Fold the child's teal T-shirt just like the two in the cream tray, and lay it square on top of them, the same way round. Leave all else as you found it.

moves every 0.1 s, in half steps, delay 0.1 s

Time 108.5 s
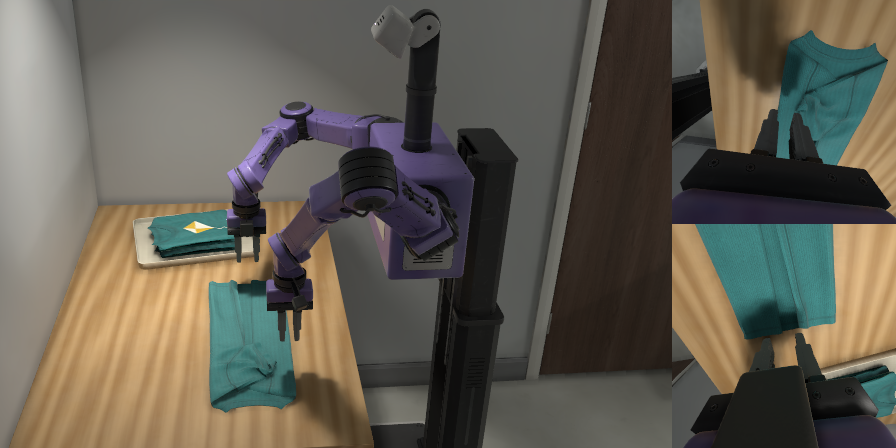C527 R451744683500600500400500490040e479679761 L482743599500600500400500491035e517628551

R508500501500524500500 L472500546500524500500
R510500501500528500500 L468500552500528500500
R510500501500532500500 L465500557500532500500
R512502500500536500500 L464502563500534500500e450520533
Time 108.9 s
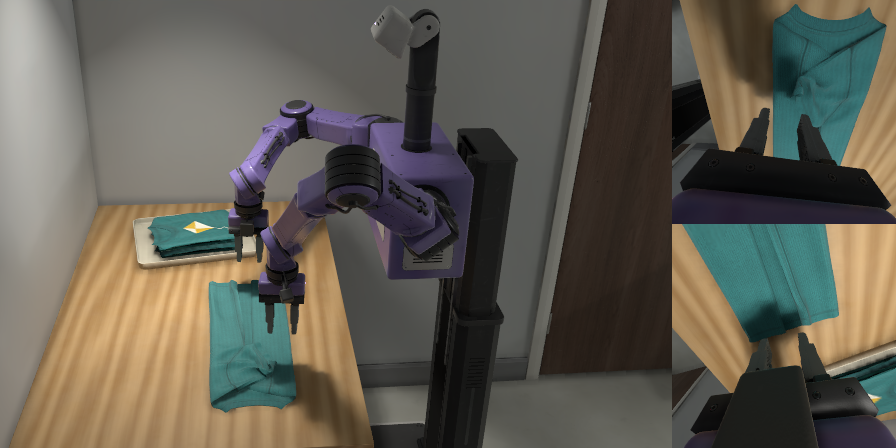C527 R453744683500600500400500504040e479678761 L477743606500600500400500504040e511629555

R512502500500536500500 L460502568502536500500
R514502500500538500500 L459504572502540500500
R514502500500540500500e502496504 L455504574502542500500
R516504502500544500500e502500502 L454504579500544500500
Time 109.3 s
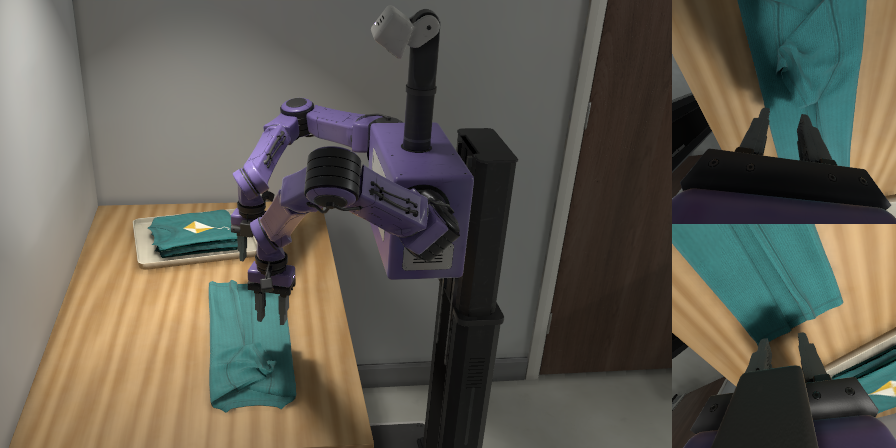C527 R455745683500600500403500524040e480676762 L471744617500600500403500525040e503633561

R516506502500544500500e502500504 L452506581500544500500
R516508502500546500500e502498502 L450506583500546502500
R516508502500546500500e502498502 L450508585502546502500
R516508502500548500500 L448510585502548502500
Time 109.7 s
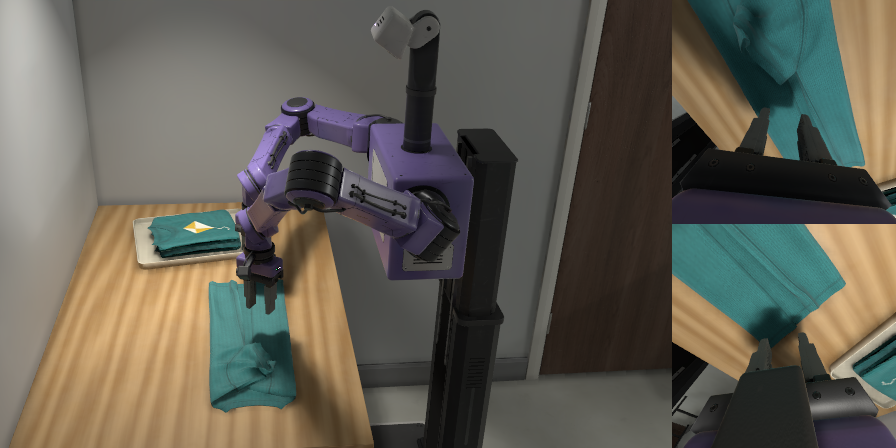C527 R457746683500600500412500547040e480676762 L463745629500600499412501548040e495638570

R518510502500548500500 L449512587502548500500
R516512500500548500500 L449514587500548500500
R516514500500548500500 L448514585500546500500
R516514500500546500500e502504504 L448516585500546502500e466558563
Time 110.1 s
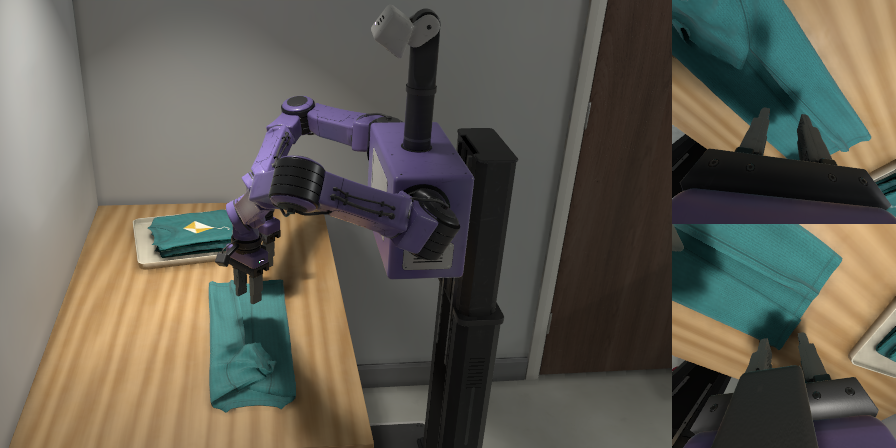C527 R460747683500600500428500569040e480675763 L455746643501600499428501569040e487644580

R516516500498546500500 L448518583502546502500
R516518502498544500500 L450520581502544502500
R516518502500544500500 L451520577502544502500
R514520502500542500500 L455520574500542502500
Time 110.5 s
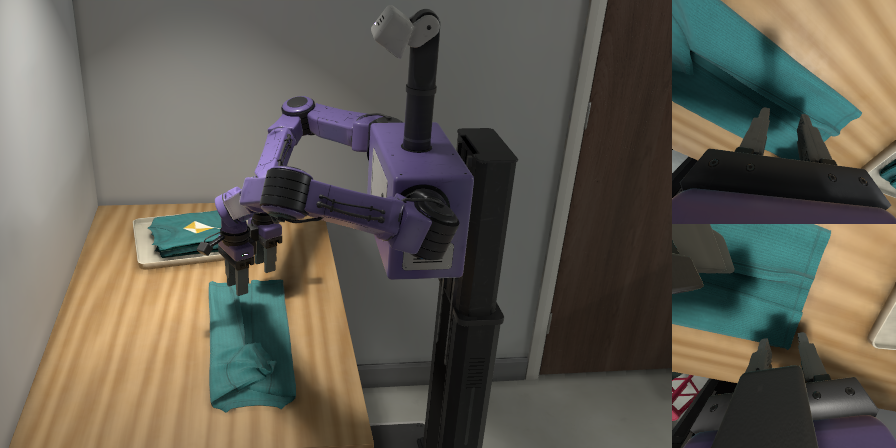C527 R462750683500600500447500585040e481676763 L447749657500600500448500585040e482654590

R514518500500540500500 L457522570500540502500
R514520500500536500500 L458522566500538502500
R512518500500534500500 L460522564500534502500
R512518500500532500500e500508498 L463520557500532502500
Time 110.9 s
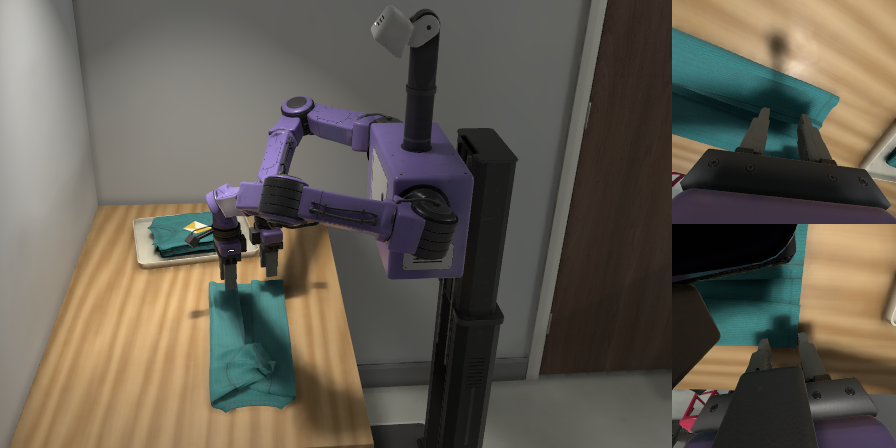C527 R465753684500600500467500595040e481676763 L440753668500600500468500595040e480663601

R512518500500530500500e502514504 L466520553500530500500
R510516501500526500500e502514504 L472518546500526500500
R508516501500522500500e500506500 L475516542500522502500
R506510499500516500500e500504502 L483512526500516502500
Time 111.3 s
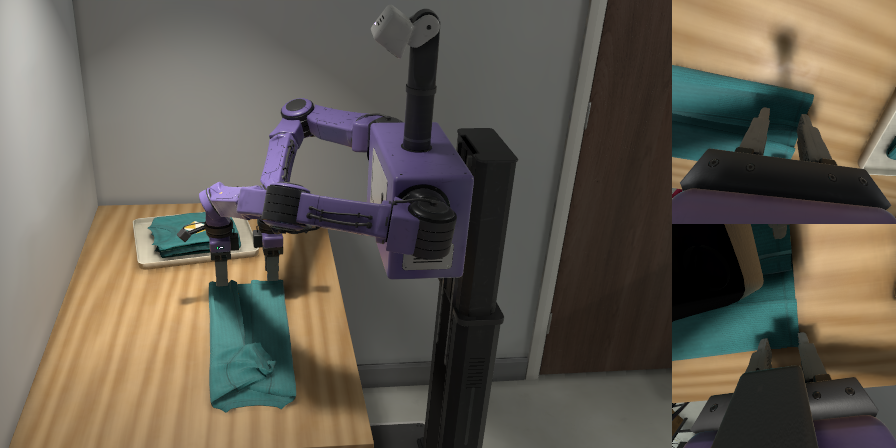C527 R466756684500600500483500599040e481677763 L435756677501600500484501599040e480671612

Re500502502 L490506513
hold
R500500500
hold
